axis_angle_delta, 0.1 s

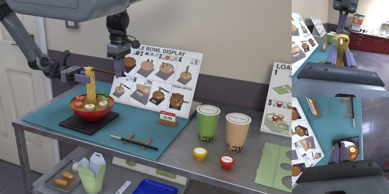R 352 95 1111, 0 -1 -100, -100 -3 0, 6. L 341 241 1063, 3 -100 1, -100 -3 0, 24. Base. Camera -658 -633 1556, 78 47 -40, 52 -86 1

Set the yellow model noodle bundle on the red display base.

right position: 0.0 0.0 0.0; rotation: 0.91 0.19 0.36 0.1; gripper: 2.4
left position: 0.0 0.0 -0.1; rotation: 0.98 -0.20 0.05 0.1; gripper: 0.0
